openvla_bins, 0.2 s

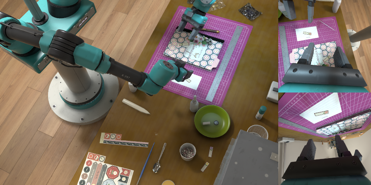R 199 -101 1423, 56 -11 82, -70 -60 39, 58. L 213 -269 1445, -42 79 44, -69 -60 40, 58. Camera 1349, -11 -45 -88

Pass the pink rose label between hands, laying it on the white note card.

127 127 125 128 128 128 157 128 128 128 128 128 128 157
